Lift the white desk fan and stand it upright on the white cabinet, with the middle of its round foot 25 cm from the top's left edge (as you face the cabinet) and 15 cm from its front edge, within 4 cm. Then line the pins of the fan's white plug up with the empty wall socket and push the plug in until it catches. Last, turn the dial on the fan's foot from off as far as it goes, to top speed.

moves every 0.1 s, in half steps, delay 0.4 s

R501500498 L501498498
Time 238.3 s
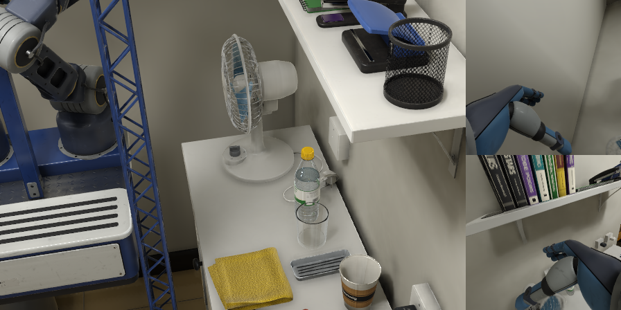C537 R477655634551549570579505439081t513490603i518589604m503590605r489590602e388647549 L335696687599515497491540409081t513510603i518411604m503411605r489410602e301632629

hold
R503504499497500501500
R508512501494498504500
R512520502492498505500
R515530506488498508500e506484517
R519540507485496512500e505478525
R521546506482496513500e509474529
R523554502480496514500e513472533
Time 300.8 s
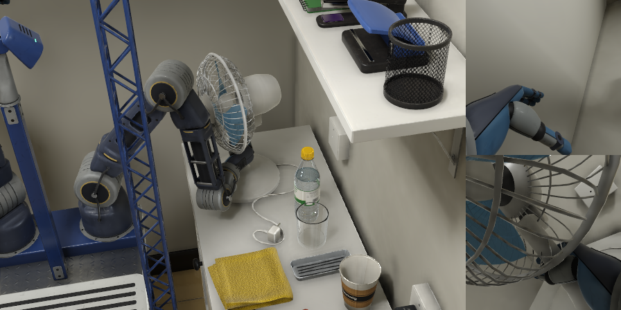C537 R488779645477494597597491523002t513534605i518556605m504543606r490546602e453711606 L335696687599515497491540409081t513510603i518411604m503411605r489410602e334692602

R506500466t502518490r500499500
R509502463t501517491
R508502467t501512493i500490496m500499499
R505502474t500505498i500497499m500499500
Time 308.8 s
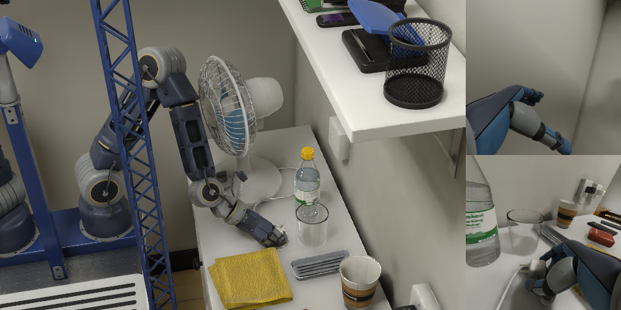C537 R511802572546580540565501424025t513513604i513565605m505536562r491534555e446707621 L335696687599515497491540409081t513510603i518411604m503411605r489410602e334692602

Rt500504500
Rt500504500i500495500
Rt500504500i500495500
Rt500504500i500495500
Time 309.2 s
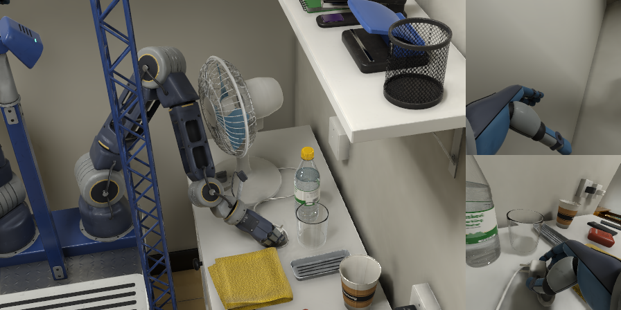C537 R511802572546580540565501424019t513517604i513561605m505536562r492534555e446707621 L335696687599515497491540409081t513510603i518411604m503411605r489410602e334692602

Rt500501500i500499500
Rt500504499i500495499m500500499r500500499
Rt500507498i501493498m500500497r500500497
hold
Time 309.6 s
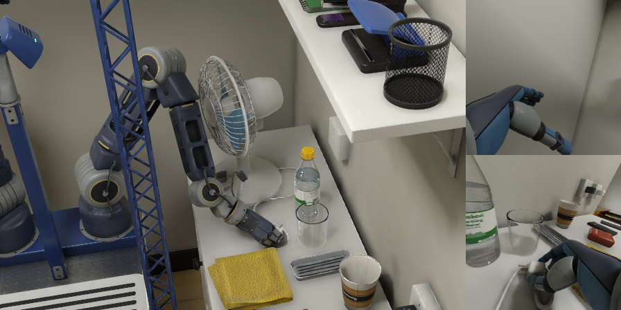C537 R511801572546580540565501424013t513521605i513557606m505536562r492534555e446707621 L335696687599515497491540409081t513510603i518411604m503411605r489410602e334692602

Rt500508498i501492498m500500497
Rm500500497r500500498
Rr500500498
Rm500500497r500500498
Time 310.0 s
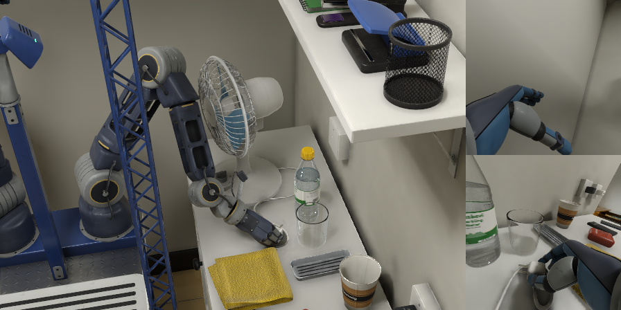C537 R511801572546580540565501424012t513522604i513556605m505536561r492534554e446707621 L335696687599515497491540409081t513510603i518411604m503411605r489410602e334692602

hold
Rm500500498r500501498e496496494
Re486490480
R501500498e479486469
Rm500501499r500501499e479486469
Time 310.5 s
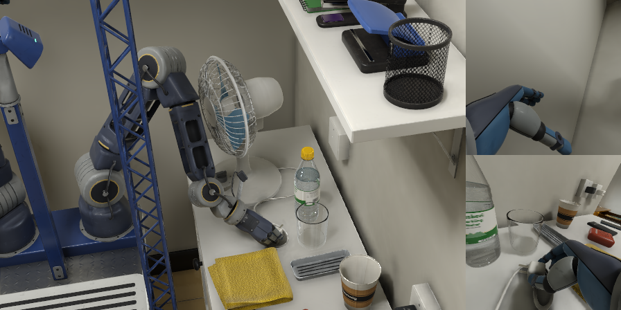C537 R511802572546580540565501424011t513522604i513555605m505537556r492534551e446707621 L335696687599515497491540409081t513510603i518411604m503411605r489410602e334692602

hold
hold
hold
R497500509504498495500
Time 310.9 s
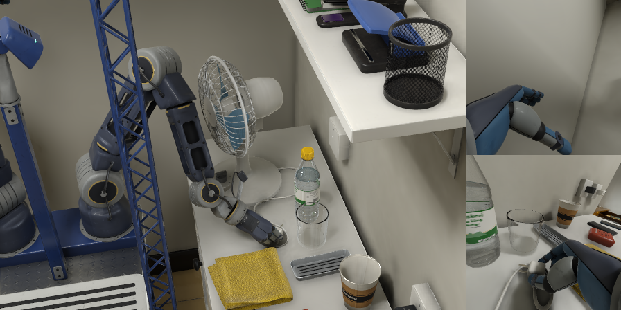C537 R511802572546580540565501424011t513522604i513555605m505537555r492535549e444705617 L335696687599515497491540409081t513510603i518411604m503411605r489410602e334692602

R492500521510496491500
R491500524512494490500
R491500524513494488500
R490502522514494486500
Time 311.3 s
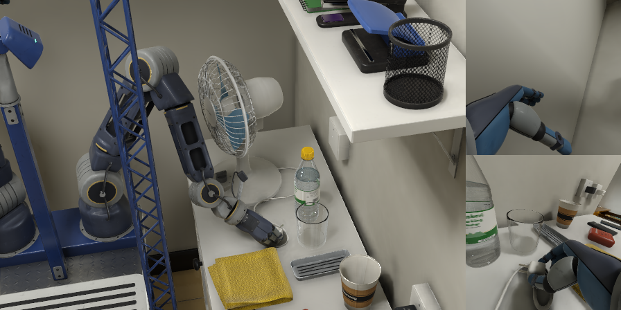C537 R511802572546579540565501424012t513522604i513555605m505537554r492536548e443704615 L335696687599515497491540409081t513510603i518411604m503411605r489410602e334692602

R491502518514494486500
R494502511516496487500
R496502505518496485500
R497502503519496484500
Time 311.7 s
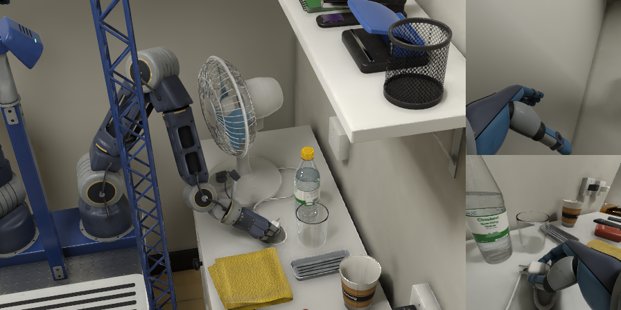C537 R510802578551571549568502427012t512522604i513555605m505537554r492536548e443704614 L335696687599515497491540409081t513510603i518411604m503411605r489410602e334692602

R497504503517498483500
R497504503516498485500
R497504503516496485500
R499502504515496488500
